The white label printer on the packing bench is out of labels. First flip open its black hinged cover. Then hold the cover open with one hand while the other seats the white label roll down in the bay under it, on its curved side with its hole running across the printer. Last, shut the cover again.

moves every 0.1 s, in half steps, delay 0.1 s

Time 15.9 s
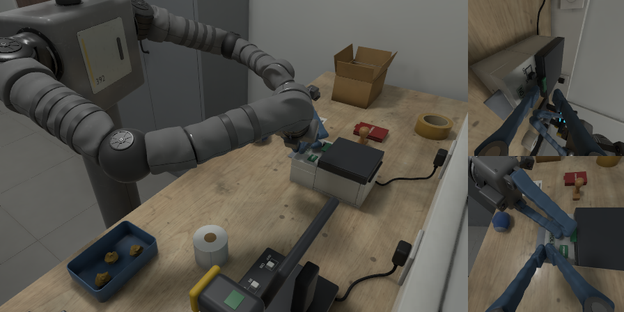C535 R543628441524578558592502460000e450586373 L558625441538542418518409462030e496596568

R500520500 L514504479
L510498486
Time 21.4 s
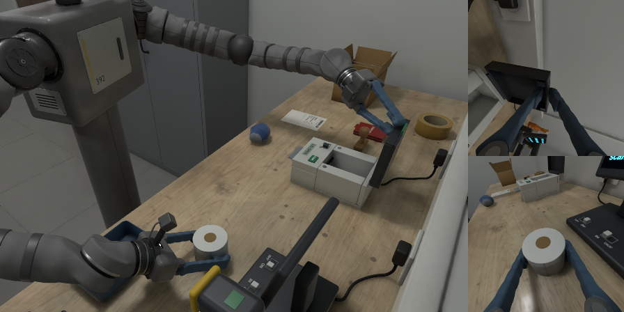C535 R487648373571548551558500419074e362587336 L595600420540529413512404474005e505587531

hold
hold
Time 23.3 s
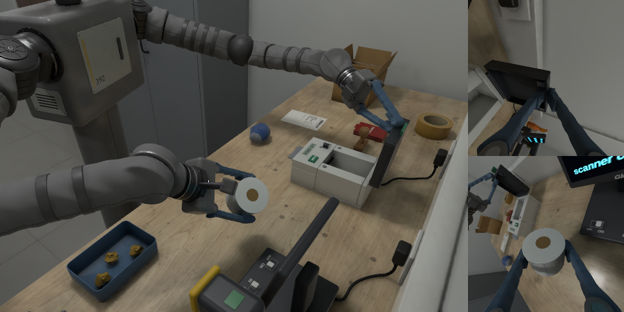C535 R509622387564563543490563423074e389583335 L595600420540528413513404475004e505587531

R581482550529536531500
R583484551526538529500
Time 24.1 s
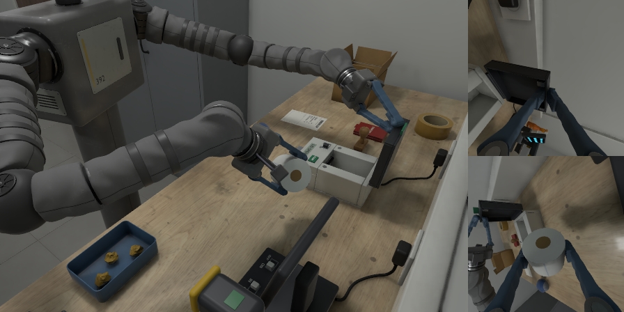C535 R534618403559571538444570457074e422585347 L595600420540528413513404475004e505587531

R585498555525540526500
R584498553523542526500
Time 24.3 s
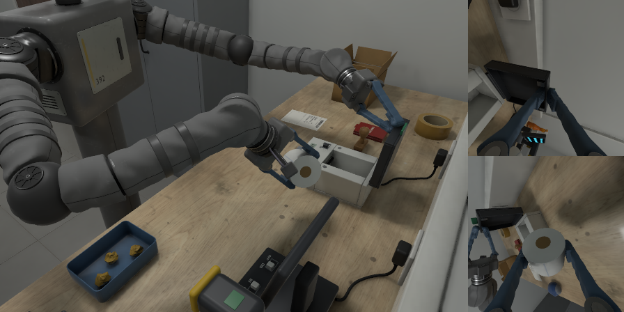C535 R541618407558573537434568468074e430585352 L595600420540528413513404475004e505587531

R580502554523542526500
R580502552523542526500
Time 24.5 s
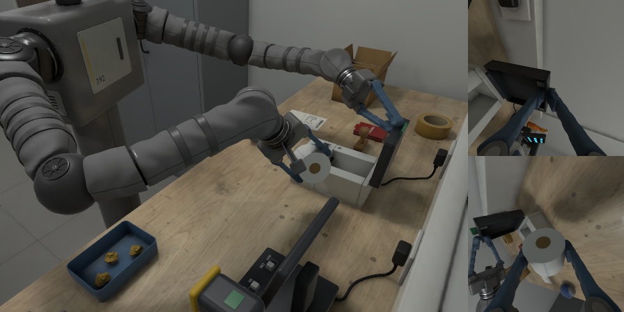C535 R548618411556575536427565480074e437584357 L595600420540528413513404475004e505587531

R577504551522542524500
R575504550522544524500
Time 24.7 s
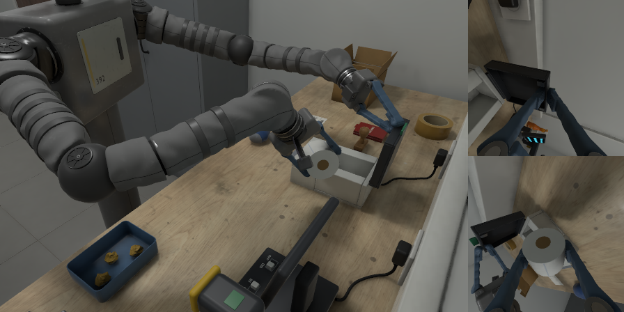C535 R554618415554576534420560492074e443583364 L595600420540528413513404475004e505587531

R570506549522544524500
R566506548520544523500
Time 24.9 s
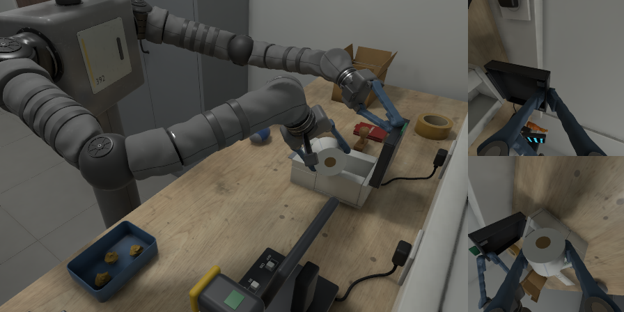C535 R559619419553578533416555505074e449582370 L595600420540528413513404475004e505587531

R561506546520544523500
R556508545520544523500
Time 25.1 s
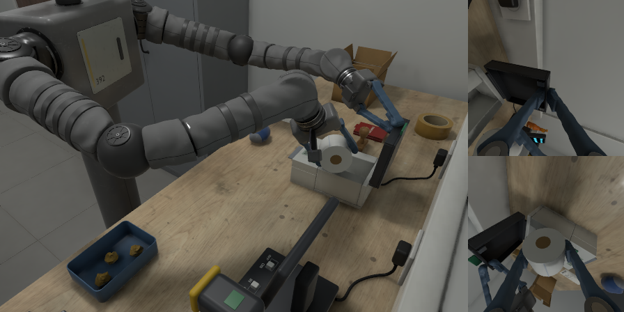C535 R565619422552580531414549518074e454580377 L595600420540528413513404475004e505587531

R551510543520544523500
R546508538519544521500
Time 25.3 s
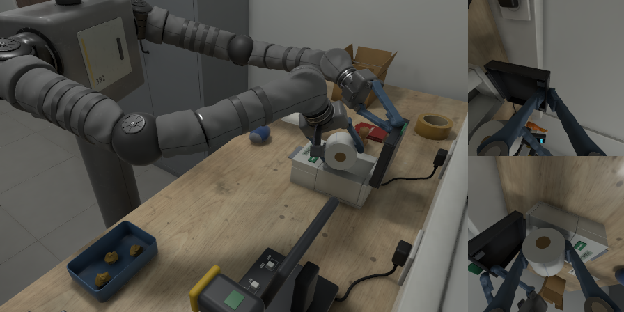C535 R569620426550581530414542531074e458578384 L595600420540528413513404475004e505587531

R538508534517542520500
R530508528516538516500
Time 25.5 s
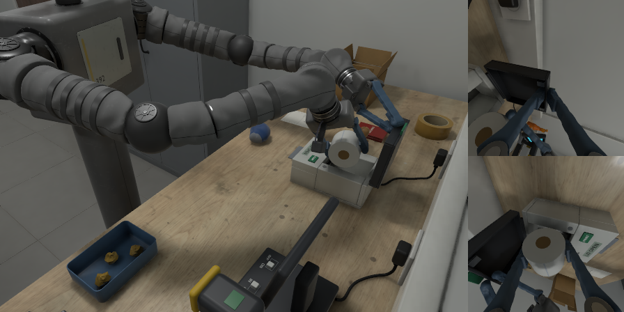C535 R572621429549583528416535542074e461577391 L595600420540528413513404475004e505587531

R522506524513532515500
R514504517509522510500
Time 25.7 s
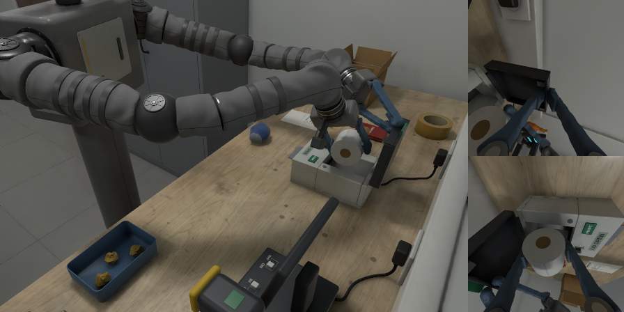C535 R575621431548584527420529552074e463575396 L595600420540528413513404475004e505587531

hold
R503500503
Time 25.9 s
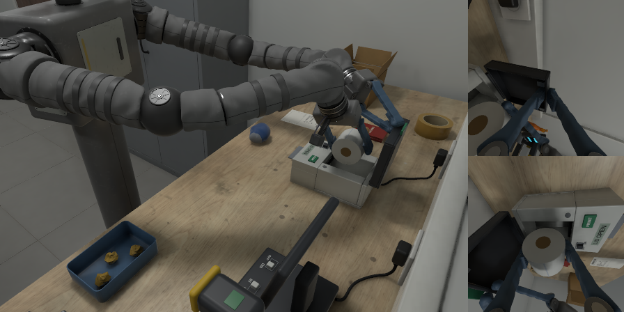C535 R576622433547584526422525558074e464575399 L595600420540528413513404475004e505587531

hold
hold
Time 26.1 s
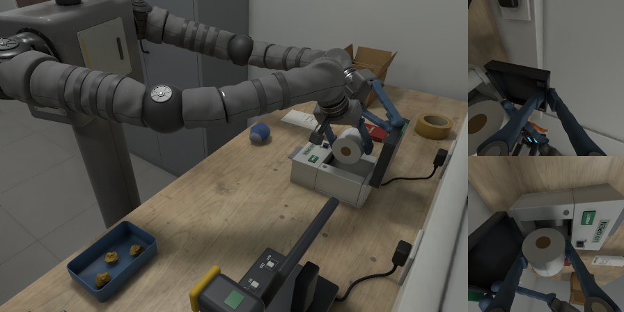C535 R576622433547584526423525559074e464574399 L595600420540528413513404475004e505587531

hold
R503510495500498500500
R504524492
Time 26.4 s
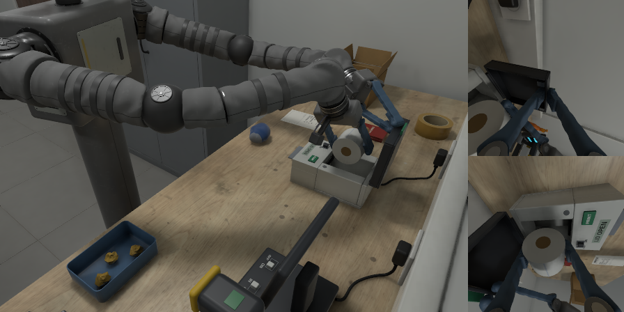C535 R576622432547584526423525559074e464575399 L595600420540528413513404475004e505587531

R504542492
R503556495498498501500
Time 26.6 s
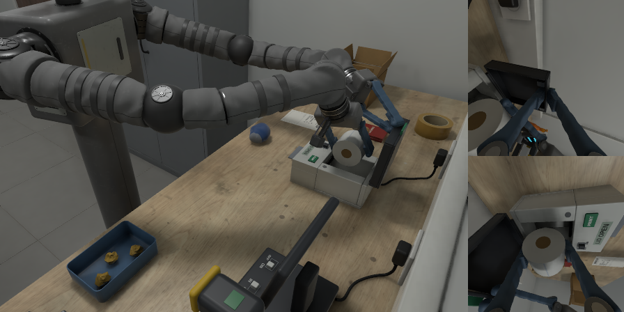C535 R577625432547584527422524558074e464575400 L595600420540528413513404475004e505587531

R503572497
R503582497
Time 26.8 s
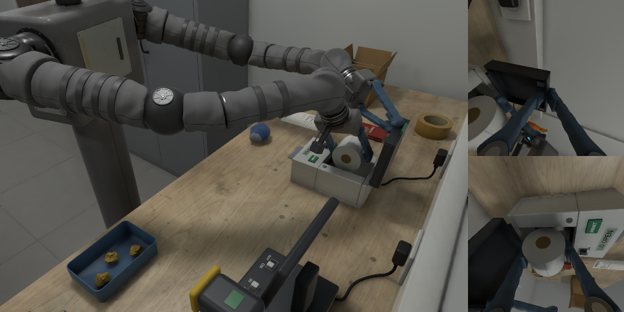C535 R577630432546585527422524558074e464577401 L595600420540528413513404475004e505587531

R503576497500500500500
R503564497
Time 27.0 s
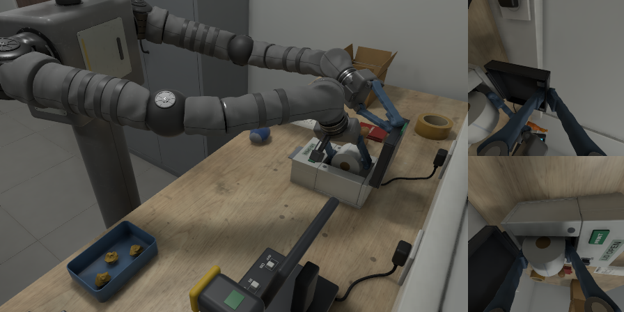C535 R577636431546585526422524557074e464580403 L595600420540528413513404475004e505587531

R503544497
R503532497500500500510
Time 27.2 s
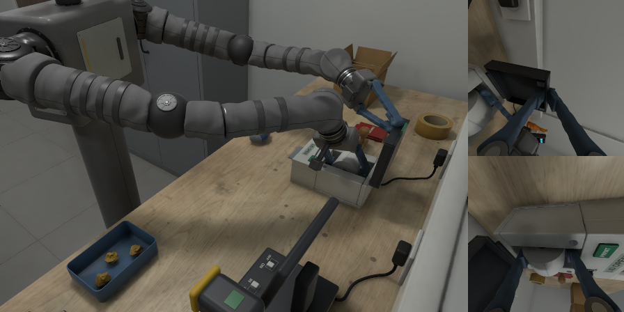C535 R577640431546585527422524558074e464582405 L595600420540528413513404475004e505587531

R503520497500500500506
R502510499
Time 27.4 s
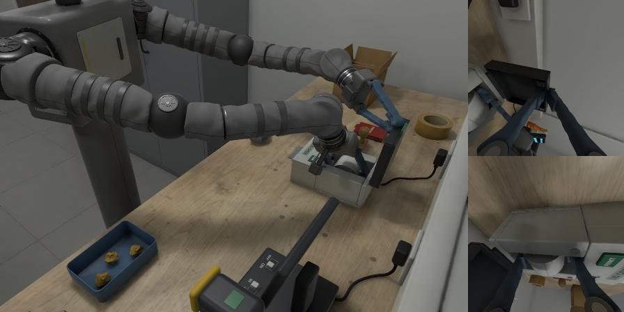C535 R578642431546585527422524558074e464582406 L595600420540528413513404475004e505587531

hold
hold
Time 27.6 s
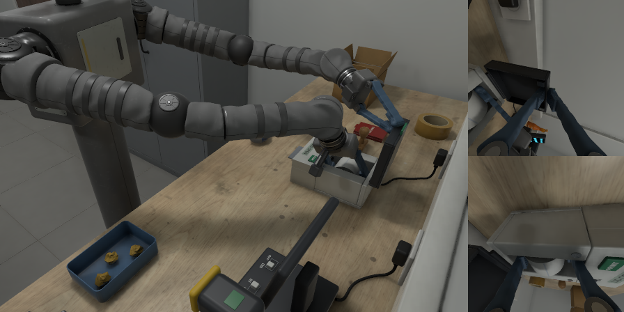C535 R577643431546585527422524558081e465582406 L595600421540528413513404475004e505587531

hold
hold
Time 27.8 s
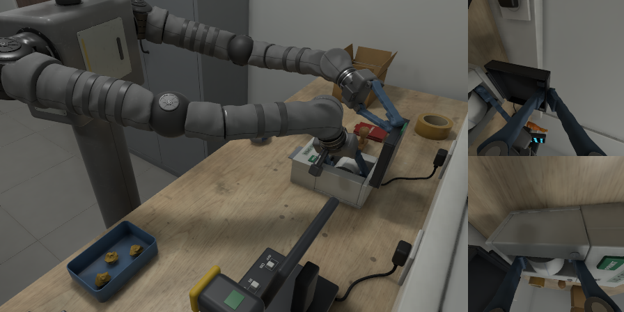C535 R577643431546585527422524558080e465582407 L595600421540528413513404475004e505587531

hold
R501486497
R499470498
R494444500
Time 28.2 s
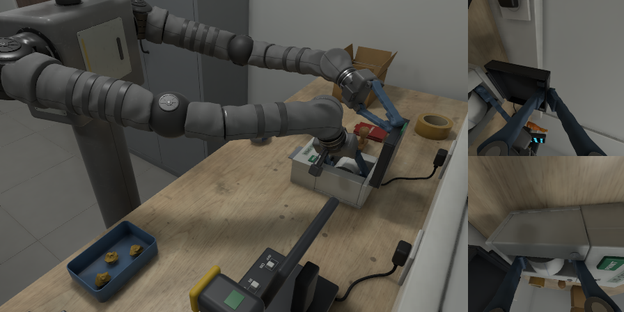C535 R577642431546585527422524558080e464582406 L595600421540528413513404475004e505587531

R483424499
R465408490
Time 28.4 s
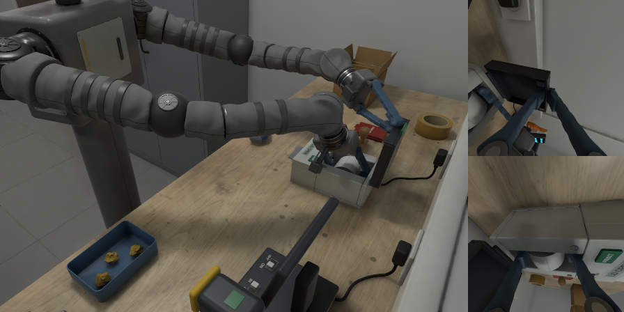C535 R577638431546585527422524558080e464580402 L595600421540528413513404475004e505587531

R445402478
R424406453
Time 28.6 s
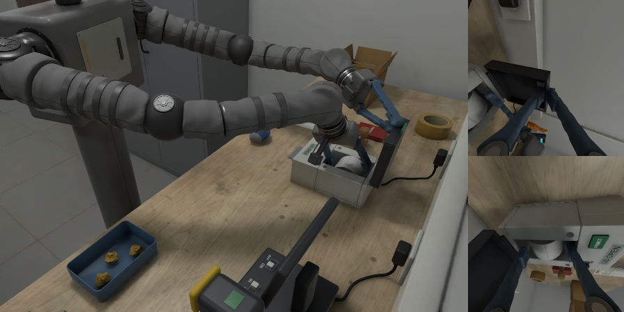C535 R575631431546585526422525558080e462579394 L595600421540528413513404475004e505587531

R409420430
R396438416 L494502506499500496500
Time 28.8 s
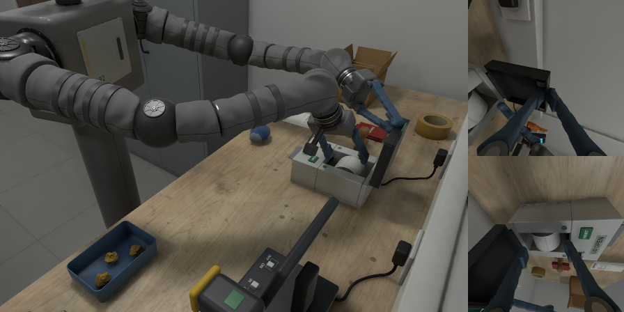C535 R569623427547584526422525558080e458578384 L595600421540528413513404475004e505587531

R388450410 L485502513494500494500
R386462417 L468502525487500492500
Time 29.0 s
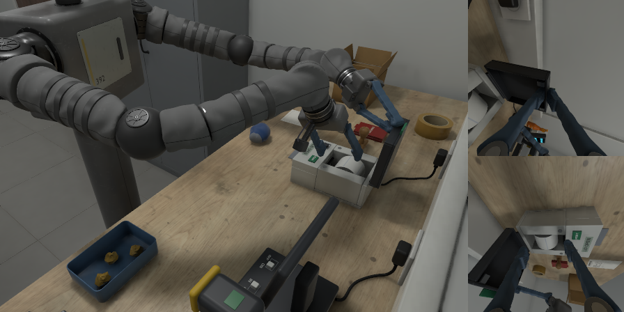C535 R562618421547584526422525558080e452578373 L595600421540527413512404476004e505589532

R390470424 L453504536480500490500
R408480441 L442508543476502489500
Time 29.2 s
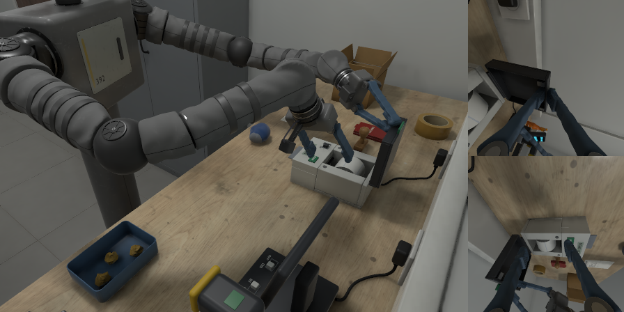C535 R553615414547584526422525558080e445578364 L593600422541523412509403479004e503593537

R430484457 L439514547472502490500
R457490476 L448516540477502493500
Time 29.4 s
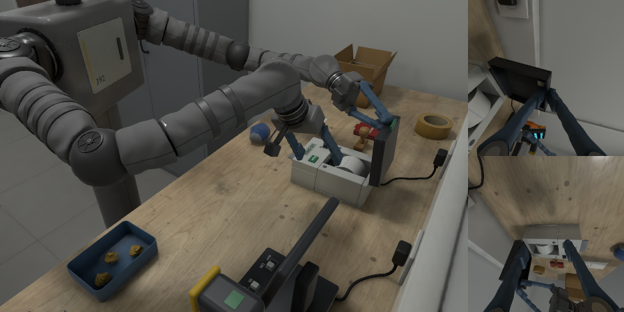C535 R546613409547584526422525558080e440578359 L588600425542514410504401486005e500601543

R477496488 L460514532482500497511
L478510522
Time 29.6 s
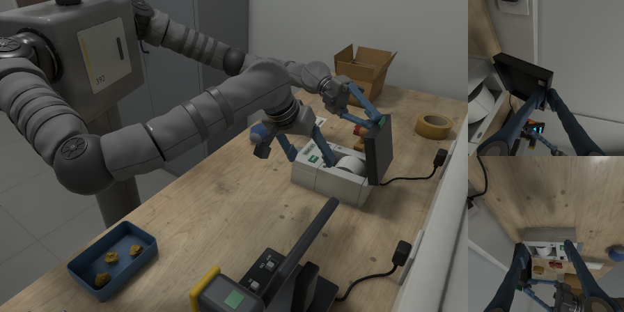C535 R542612407547584527422525558080e438578357 L584601428542507409501400493007e497607546

hold
L496502508
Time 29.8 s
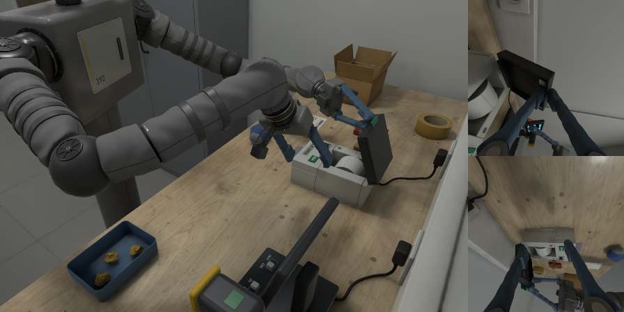C535 R542613407546585527422525558080e438578357 L582602430542504409501400496014e495608548

L494500502501502502500
L479500507513504507500
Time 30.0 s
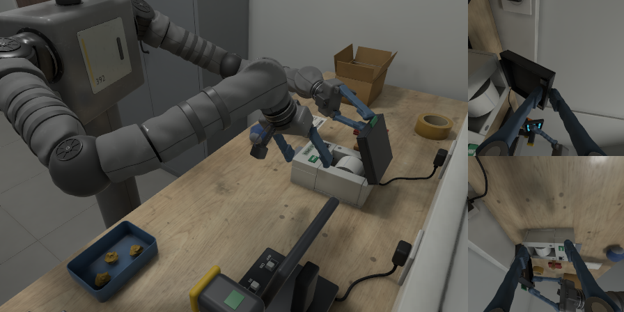C535 R542613407546585527422524558080e438578357 L582602431542505409502400496017e496608548

L464496518523506512500
L459474522534508514500
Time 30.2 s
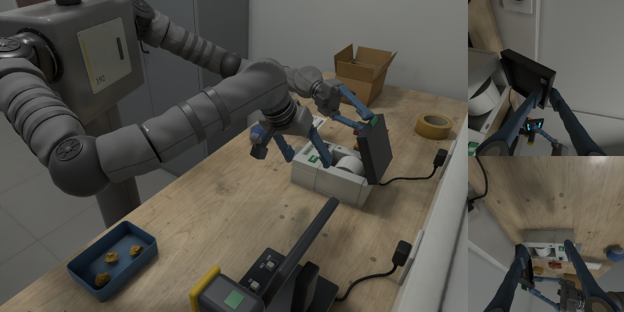C535 R542613407546585527422524558080e438578357 L581602431541507409503400493017e497604552

L462454518539510517500
L482432502541510518500
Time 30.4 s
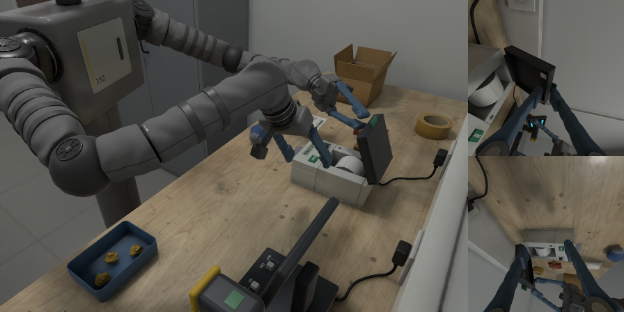C535 R542613407546585527422524558080e438578357 L577601432538517409506401484017e500595557

L503422484543510518500
L530430463543508518500
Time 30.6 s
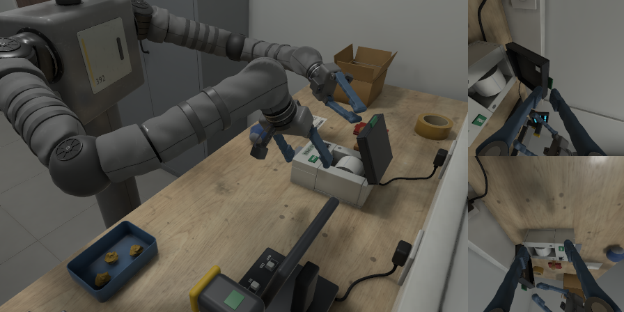C535 R542613407546585527422524558080e438578357 L576595433535528411510404474017e504585556

L552450446543508516500
L560482439542508514500
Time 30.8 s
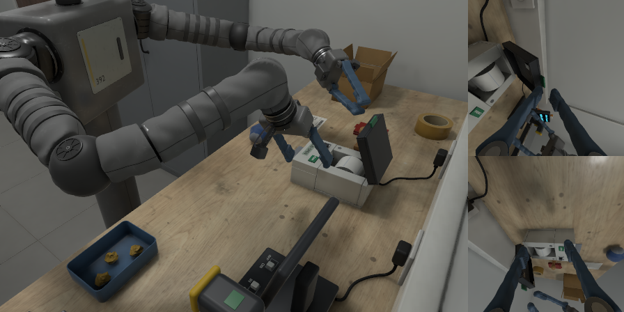C535 R542613407546585527422524558080e438578357 L578590430531540414514408463017e507576548

L561510441542510514500
L533540460542510512500
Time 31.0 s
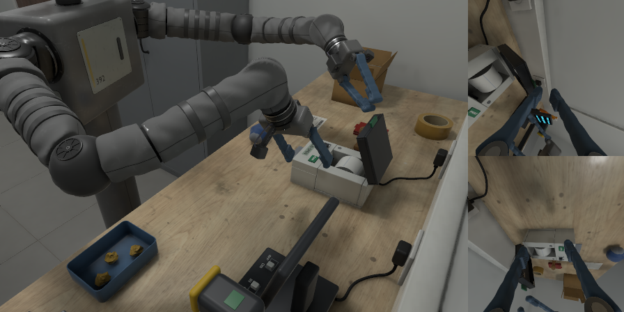C535 R542613407546585527422524558080e438578357 L583589425528550418516413453017e509568535

L503562484542508512500
L469566514532506509500
